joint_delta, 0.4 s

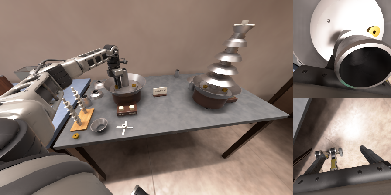R joints 128 66 -111 109 -71 98 -138, 388 -309 253, 0 0 -100, 0 -100 0, 110. L joints 81 62 -73 62 -98 96 -21, 494 496 133, 0 -1 -100, -34 -94 1, 29. Torso joints 299. Base. Head 31 38. Camera 114 45 466, 67 41 -61, 52 -85 0

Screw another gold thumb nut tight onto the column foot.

L490530506541506498561499 B500500500
